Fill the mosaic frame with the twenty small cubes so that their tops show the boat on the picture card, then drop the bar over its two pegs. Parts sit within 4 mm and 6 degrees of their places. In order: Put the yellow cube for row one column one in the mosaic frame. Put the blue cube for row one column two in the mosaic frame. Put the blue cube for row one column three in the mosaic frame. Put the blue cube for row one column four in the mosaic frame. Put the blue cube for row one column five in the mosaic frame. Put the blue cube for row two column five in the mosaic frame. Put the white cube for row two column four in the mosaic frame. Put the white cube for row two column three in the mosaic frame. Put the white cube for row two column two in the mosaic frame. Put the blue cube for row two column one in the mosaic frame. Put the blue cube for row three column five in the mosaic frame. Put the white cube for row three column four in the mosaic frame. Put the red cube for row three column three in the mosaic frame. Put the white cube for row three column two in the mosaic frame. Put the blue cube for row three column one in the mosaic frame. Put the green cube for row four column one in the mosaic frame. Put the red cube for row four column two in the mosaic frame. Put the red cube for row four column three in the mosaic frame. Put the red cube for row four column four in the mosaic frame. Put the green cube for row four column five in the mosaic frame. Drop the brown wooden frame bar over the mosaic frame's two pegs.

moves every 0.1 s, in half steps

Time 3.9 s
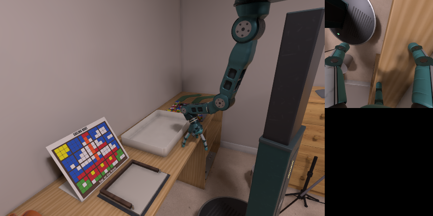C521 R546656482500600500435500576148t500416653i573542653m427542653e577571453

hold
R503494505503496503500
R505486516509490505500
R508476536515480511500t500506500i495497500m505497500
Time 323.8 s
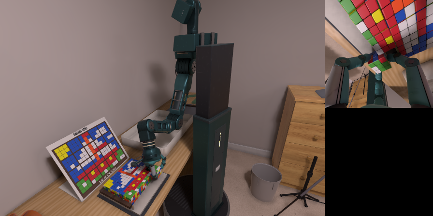C521 R483645414513598517499483598045t500469651i526515652m473516652e512607471

R499518502t500506498i496497499m505494498
R500510500t500499500i501500500m500500501
Rm499500500
Rt500499500i502501500m499501500
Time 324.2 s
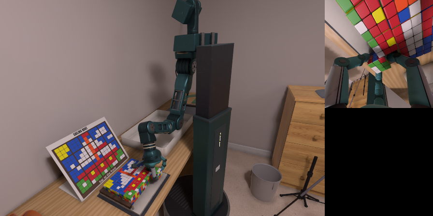C521 R483647414512598517499483598048t500467652i526515652m471517652e513607472

R497480501500500500500t500499500i503501500m499501499
R499450502t500499500
R518450491
R543474476i502501500
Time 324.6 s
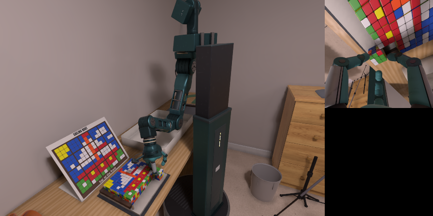C521 R485639413512598517499483599051t500466652i529517652m470517652e512606470

R558492468i502501500m499501500
R561498467t500499500i502501500
R550504474t500499501m499501501
R535512482t500499501
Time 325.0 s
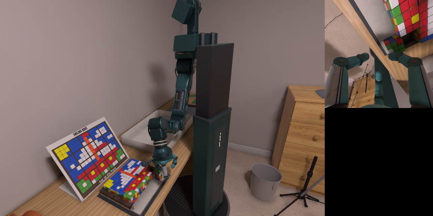C521 R497639406512598518499482598054t500465652i531518652m469518652e517606468

R518526491
R505538497t500499500
R489530507
R469512518
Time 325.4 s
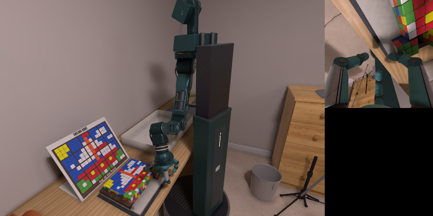C521 R498645406512598518499482598055t500464653i531518652m469518653e518607469

R462502521
R467500519
R481500513
R492500504
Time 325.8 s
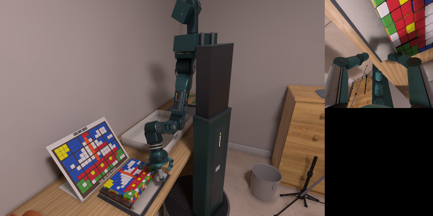C521 R491645410512598517499483599053t500464653i528516652m469518653e516607471

Ri503502501
Ri504503501
R499500502i505503501
R500482500i506503501
R503458499t500501500i503502501m501499500
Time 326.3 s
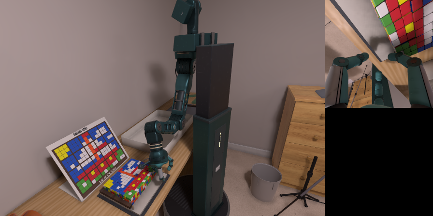C521 R491644410512598518499482598055t500464653i531518652m469518653e515607470

R503456499t500505500i497498501m505497500
R499474502i496498500
R497488501t500505500i495497500m505497500
R498492499t500501500i498499500m501499500
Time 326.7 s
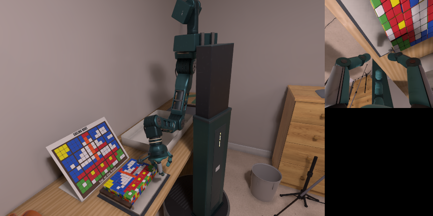C521 R491638410512598517499483598047t500469653i529516653m474515653e514606469

Rt500505499i493496498m506497498
R500498500t500502500i497498500m501499500
Rt500504499i495497498m505497498
Rt500500501i501500501m498501501
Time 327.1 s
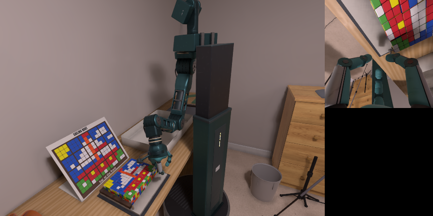C521 R491637410512598517499483598037t500472652i523513652m478513651e514606468

hold
Rm498501501 B500500504
B500500515
B500500529
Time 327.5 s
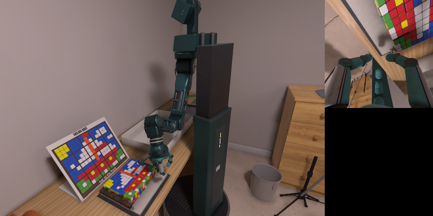C521 R493637408512598518496483598040t500472653i525514653m476514652e514606468

B500500542
R503500499 B500500552
B500500562
B500500569
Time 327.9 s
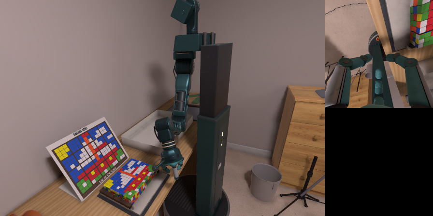C521 R507637400509598519480483596040t500472653i525514653m476514652e518606463

B500500572
B500500575
B500500574
B500500572
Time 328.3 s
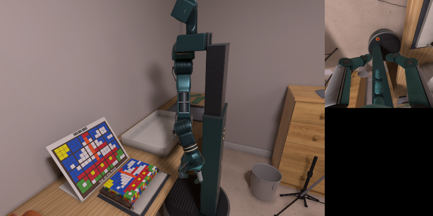C521 R528637393504598521458483589040t500472653i525514653m476514652e525606457

B500500566
B500500558
B500500548
B500500537
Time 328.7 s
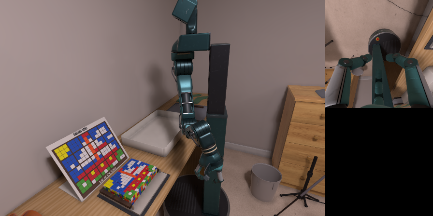C521 R545637391500598521444483581040t500472653i525514653m476514652e531606453

B500500524
R498500499 B500500511
B494500502
R497500501 B482500499
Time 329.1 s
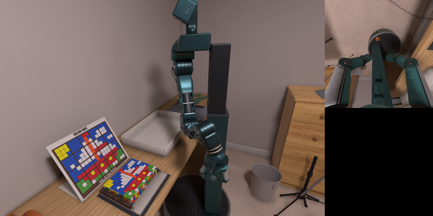C521 R548637391500598521442483579040t500472653i525514653m476514652e533606452

B467500499
B455500499
B446500499
B442500499
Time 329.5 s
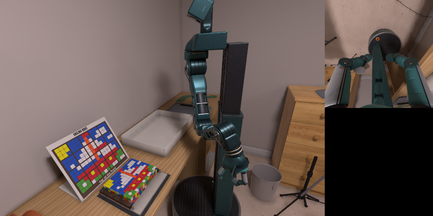C521 R569637386500598521442483579040t500472653i525514653m476514652e550606448

B442500499
B448500500
B457500500
B469500500
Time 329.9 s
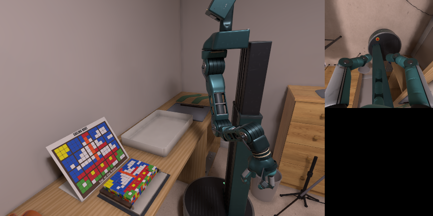C521 R590637381500598521442482579040t500472653i525514653m476514652e573606442

B483500500
B495500498
B501500491
B501500480
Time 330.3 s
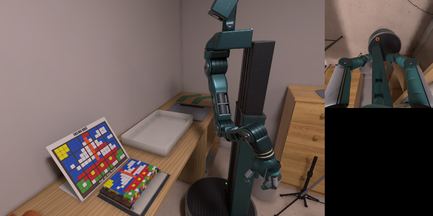C521 R590637380500598521443483580040t500472653i525514653m476514652e577606442

B500500469
R503500499 B500500459
B500500450
B500500442
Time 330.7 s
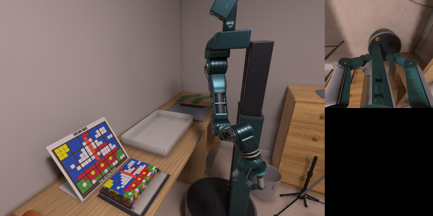C521 R577637381503598521454483587040t500472653i525514653m476514652e572606444

B500500435
B500500429
B500500425
B500500423
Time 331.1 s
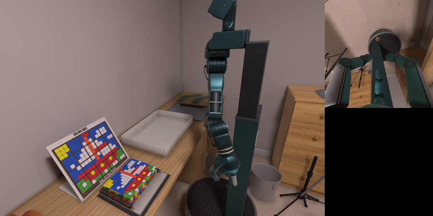C521 R557637387508598520474483595040t500472653i525514653m476514652e566606449

R499500502 B500500421
R497500501500502500500 B500500421
B500500422
B500500426
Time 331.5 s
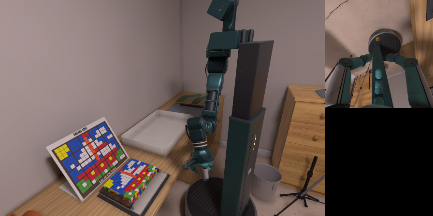C521 R538637397512598518496483598040t500472653i525514653m476514652e560606456

B500500430
B500500436
B499500444
R503500499 B499500452
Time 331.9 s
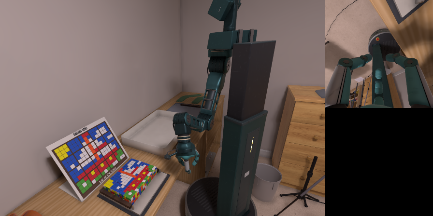C521 R522637411516598515517483597040t500472653i525514653m476514652e556606463

B500500461
B501500470
R500500500500498500500 B500500481
B500500491
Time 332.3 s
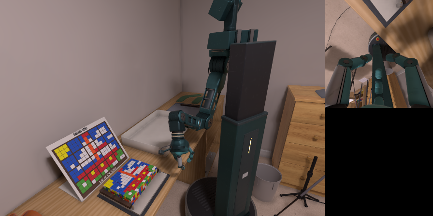C521 R518637416517598513524483596040t500472653i525514653m476514652e555606467

hold
hold
R497474522497500501500 B500500500
R494448551496500501500
